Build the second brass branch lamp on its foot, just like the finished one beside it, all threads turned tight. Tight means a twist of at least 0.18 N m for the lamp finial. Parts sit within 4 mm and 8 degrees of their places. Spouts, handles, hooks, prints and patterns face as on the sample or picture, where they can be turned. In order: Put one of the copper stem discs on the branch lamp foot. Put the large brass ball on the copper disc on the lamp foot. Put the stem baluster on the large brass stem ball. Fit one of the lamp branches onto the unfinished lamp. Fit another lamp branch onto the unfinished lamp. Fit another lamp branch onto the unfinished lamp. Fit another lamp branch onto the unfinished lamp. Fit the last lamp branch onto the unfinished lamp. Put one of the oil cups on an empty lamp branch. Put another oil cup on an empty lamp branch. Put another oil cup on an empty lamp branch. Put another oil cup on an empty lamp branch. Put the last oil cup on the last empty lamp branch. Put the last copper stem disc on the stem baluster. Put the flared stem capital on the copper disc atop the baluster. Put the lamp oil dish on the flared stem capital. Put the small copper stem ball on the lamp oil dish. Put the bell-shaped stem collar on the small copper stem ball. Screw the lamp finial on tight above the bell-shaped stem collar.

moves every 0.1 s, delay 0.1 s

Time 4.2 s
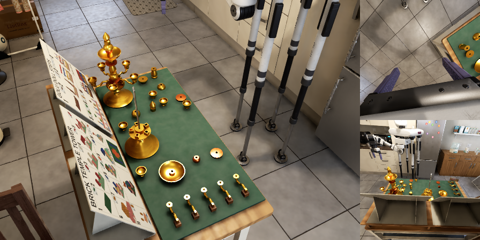C544 R476690664499600500502500400110e540651727

hold
R500497500
R500490500e500491500
R500482500e500482500
R500476500e500477500
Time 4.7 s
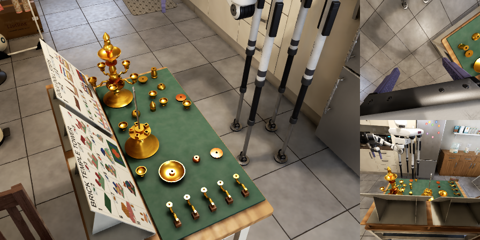C544 R476686664499600500502500400110e540647727

R500474500e500477499
R500477500e500478499
R500481500e500480500
R500486500e500482501
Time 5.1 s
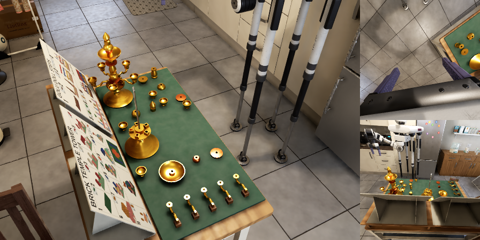C544 R476677664499600500502500400110e540640726

R500493500e500489501
hold
hold
hold
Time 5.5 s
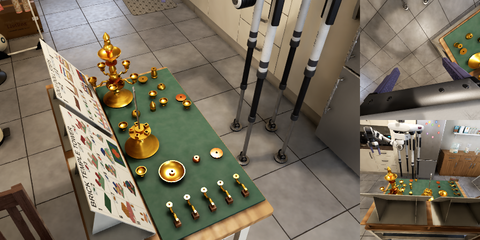C544 R476674664499600500502500400110e540635727

hold
R499500495500506499500
R498501491500512497500
R497502487500516496500
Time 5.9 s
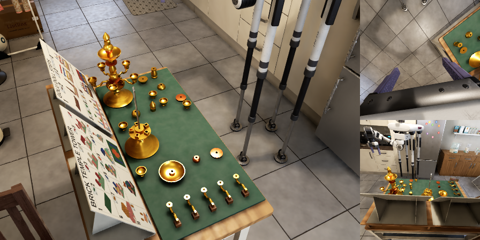C544 R476674663501600500496500400110e540634726

R498502486499518496500
R498502485499519496500e486503493
R497501485499519496500e484508494
R496502485499519497500
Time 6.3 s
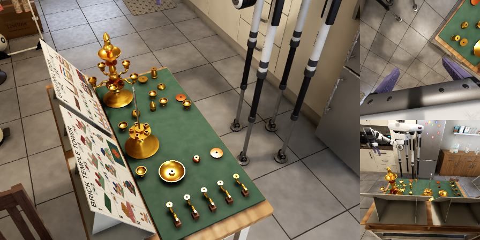C544 R475675657507600498470500405110e535633722

R497502485499519497500
R498501485498519497500
R497501485497519497500e490504495
R496502484497519497500e487512497
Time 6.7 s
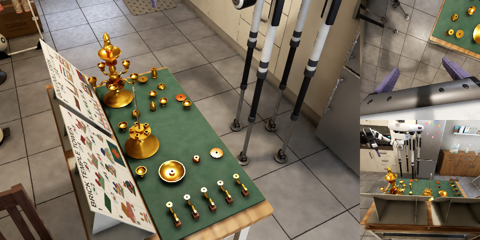C544 R474676650510599493441500419110e530633719

R496502484497518497500
R497502484497518497500
R497501485497519497500
R496502485497519498500e493509499
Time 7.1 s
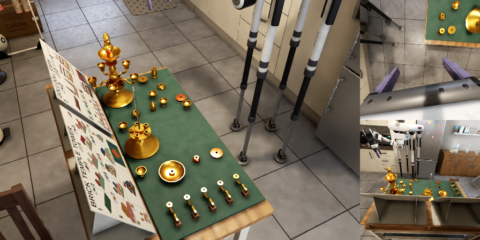C544 R472677643512598485421500438110e527635717

R496502484497519498500e491513500
R496502484496519498500
R496501484496519498500
R496501484496518499500e495509500
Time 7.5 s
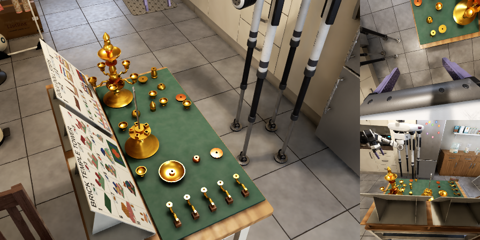C544 R471677637510597478408500460110e524638717

R495502484496518499500e494513501
R495503485496519499500e498507501
R495502485496519500500
R495501485496519500500
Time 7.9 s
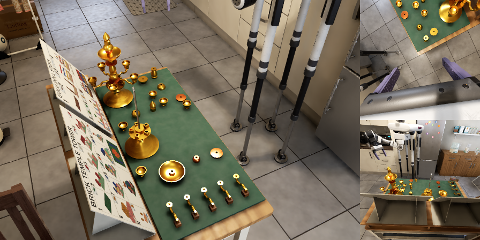C544 R469678629503595469401500490110e523640717

R495501485496519500500
R494501485496519500500e501498500
R494501485496519501500e497507501
R495502485496518501500e497505500
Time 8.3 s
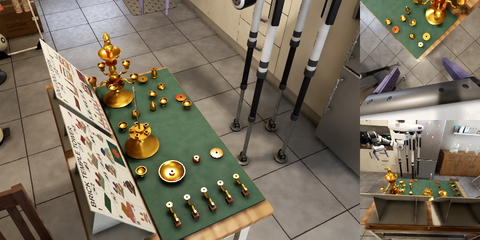C544 R467679624495593465401500515110e523639716

R494502485496519501500e500497499
R494501485496519502500e500495498
R494501486496519502500e496503498
R494501486496519502500e496501497
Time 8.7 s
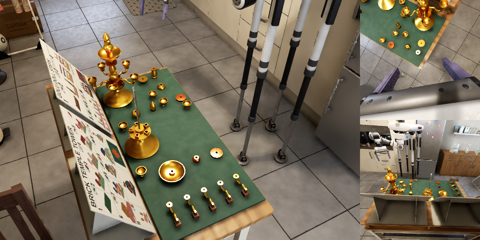C544 R464679617481591462410500545110e522640716

R494502486496519502500e495501495
R494501486497518503500e493501493
R494501487497518503500e493499492
R495501488497517502500e493499492
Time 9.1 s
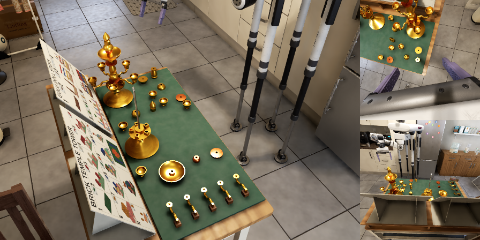C544 R462680611469588464424500565110e520640714

R496501491498514502500e491504493
R498501495e494505496
R499500498500502501500e498502499
hold
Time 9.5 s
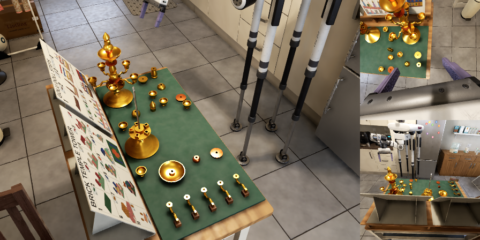C544 R460680608462587468435500576110e517641711

hold
hold
B499501500
B498504500
B497507500
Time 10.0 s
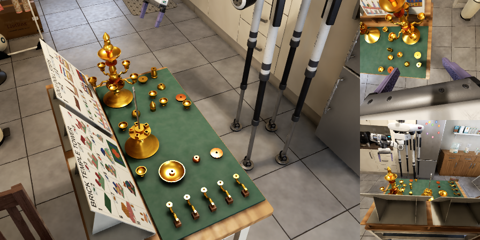C544 R460680608462587468435500576110e517641711

B496511500
B495514500
B494516499
B492518499
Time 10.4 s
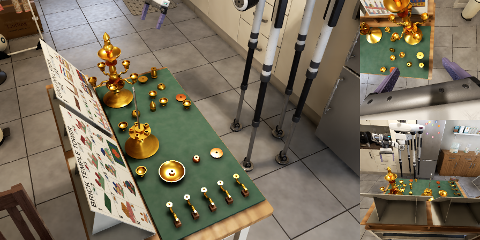C544 R463680602462587468435500576110e519641705

B491521499
B490524500
B489527500
B488530500
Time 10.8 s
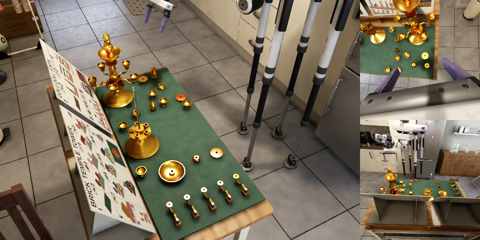C544 R466680594462587468435500576110e522641698

B487532499
B486533499
B485535499
B485537499
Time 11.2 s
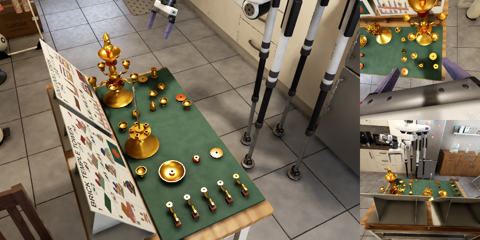C544 R473680579462587468435500576110e530641681

B484539499
B484541499
B483543499
B482544499
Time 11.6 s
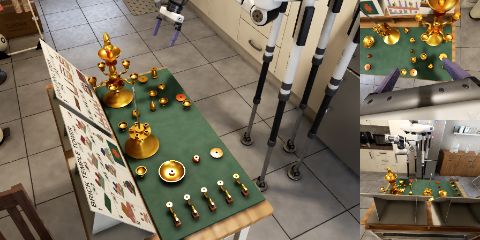C544 R479680564461586468436500576110e535641669

B481544499
B482545499
B482545499
B481546499
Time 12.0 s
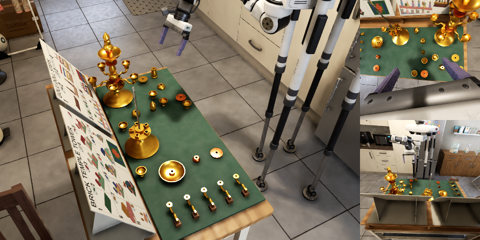C544 R487680546461586468436500577110e543641650

B481546499
B481547499
B481547499
B481546499
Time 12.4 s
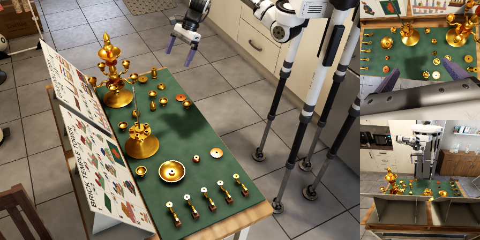C544 R496680524461587468436500577110e554641626

B481545499
B481544499
B482544499
B483543499
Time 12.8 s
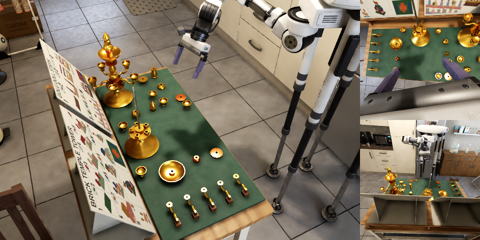C544 R503680508461587468436500577110e560641612

B483541499
B484540499
B484538500
B485536500
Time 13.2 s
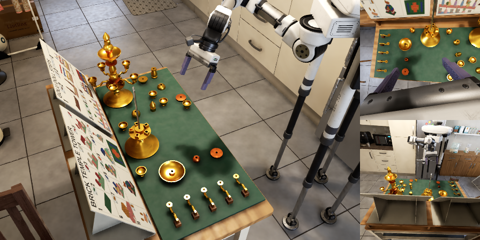C544 R510680488461587468436500577110e569641590

B486534499
B487533499
B488530499
B489528500
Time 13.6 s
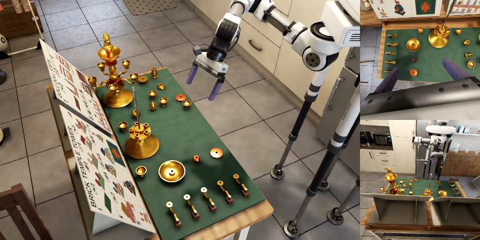C544 R516680475461587469437500577110e574641576

B490525499
B490523499
B491520500
B493517500
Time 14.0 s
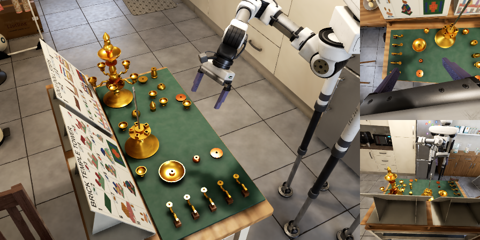C544 R520680465461587469437500577110e579641566

B494514500
B495511499
B497509500
B498506500
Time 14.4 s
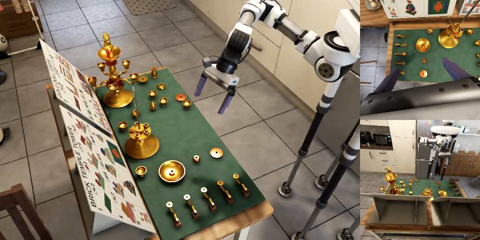C544 R522680460461587469437500578110e580641562

hold
hold
hold
hold
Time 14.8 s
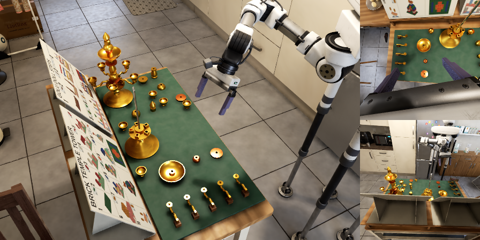C544 R522680460461586469437500577110e581641561

hold
R501508500499503501460
R503518501498507502500
R505530502498511503500
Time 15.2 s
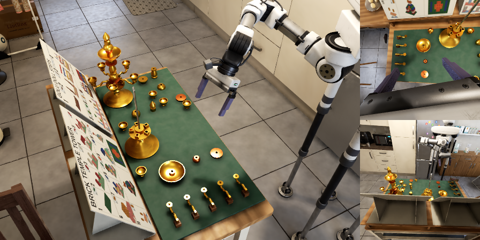C544 R522683460459586469439500579110e581641561

R506538503497514504500
R507543503497516505500
R507544504497517506500
R507544504498517506500
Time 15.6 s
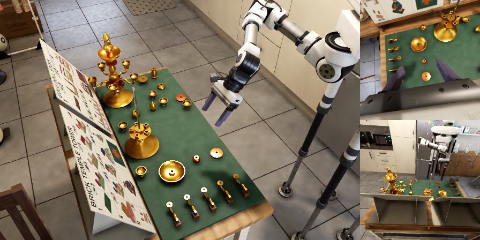C544 R525699461448582475457500590075e582643562

R508544504498517506500
R508544504498517506500
R507545504498517506500
R507544505499517506500
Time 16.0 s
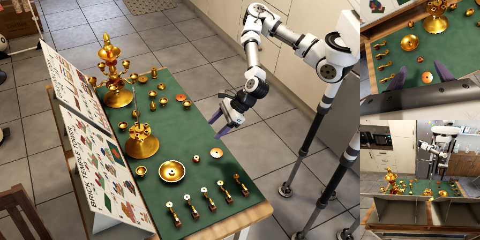C544 R528721463435575489484501599070e573654557

R508544505500517507500
R508542505500516507500
R507539504500515506500
R506530504501512504500
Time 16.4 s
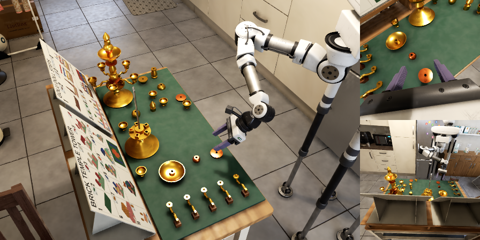C544 R531739465427568505508501600070e565670548

R504521503501508502500
R502510502500504501500
hold
hold
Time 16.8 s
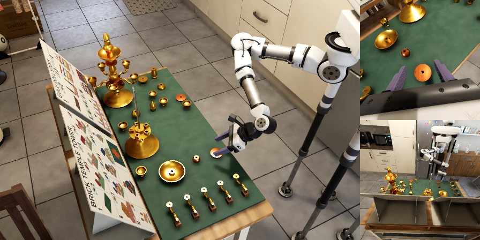C544 R533744466426567511515501599070e563675544

hold
Re496488493
R500501500
Re491455477
R500500500e490441467
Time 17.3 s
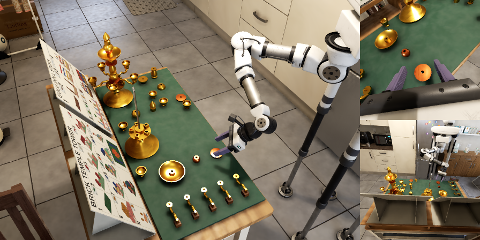C544 R533745466427567510515501599070e561667541

R499498500501501500500e493447468
Re497460471
Re500461470
R501500500e502463469
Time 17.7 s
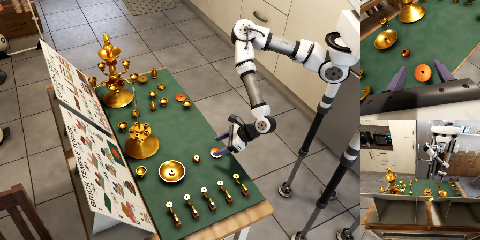C544 R532744466426567511516500599070e560647527

Re504465468
Re505470469
R500500501
hold
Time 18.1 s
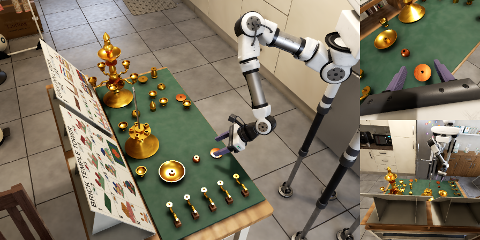C544 R533744465426567511515500599070e561636516

hold
hold
R500506499
R500512499e493517504
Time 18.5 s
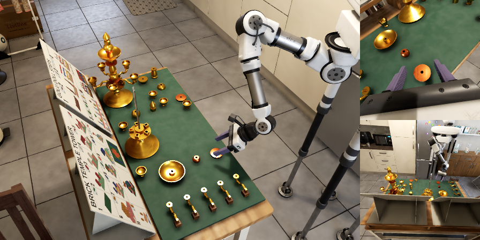C544 R533744466426567511515500599070e561637516

R500517499e491527509
R500517499e492531512
R501515500e494527511
R501511500500500501460e496520508
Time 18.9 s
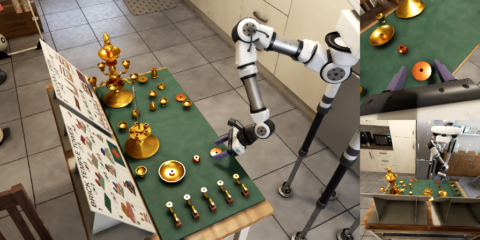C544 R533751465427567512516500599070e558648520

R500506499500500501460e498516506
R499503500500500500460e499511508
hold
R500500500500500500460
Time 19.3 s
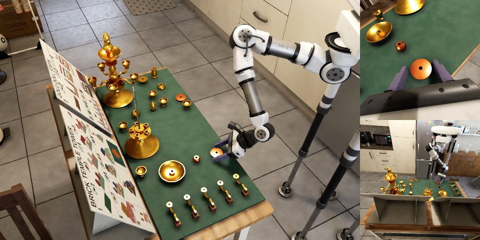C544 R533753465426567512516500599058e557653522

R501500499500500500490
R501500500500500500490
R500500500500499500490
R500500500
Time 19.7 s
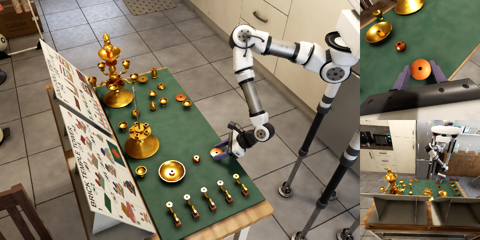C544 R533753465426566511516500599050e557653523

R500500500500500500500
hold
hold
R499491500e503501510
R498480500e505496519
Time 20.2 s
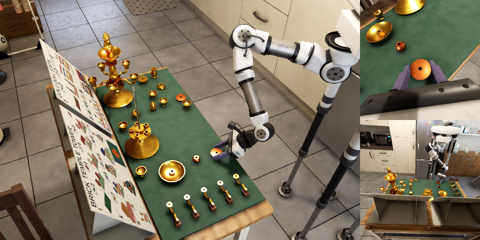C544 R533753465426567511515500599050e557653523

R491467502500499500500e510484523
R483459503500498500500e514481530
R474458505500497500500e518481532
R467459507500496501500e519486534
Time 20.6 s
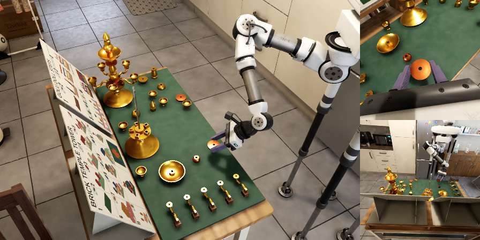C544 R528739466427567510513500599050e561649532

R464459507500496501500e518495534
R463459507499496500500e517497529
R463460507500496500500e514500523
R464460507500496501500e512500518
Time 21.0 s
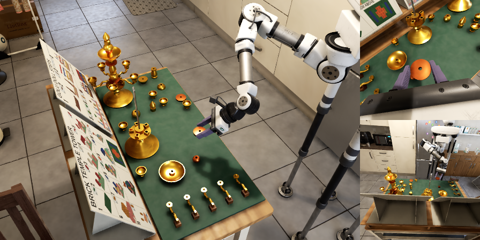C544 R510719469426567505507500600050e570644548

R464460506500496501500e510503517
R464460507500496501500e508504514
R464460507500496501500
R464460507500496501500
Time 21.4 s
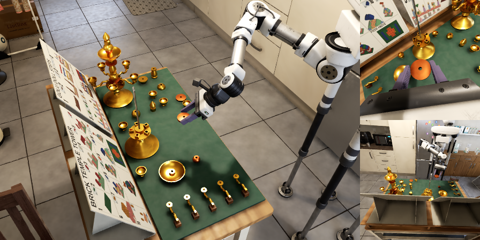C544 R495703472425567501501500600050e574645554

R464459506500496500500e502497501
R464460507500496500500e498505500
R464461507500496500500
R464461507500496501500
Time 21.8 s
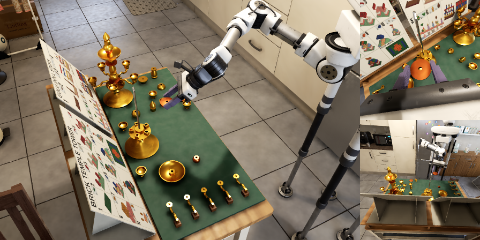C544 R479686475426567497495500600050e573644553

R466461506500496501500
R470465506500497501500
R477473504500497501500
R484482504
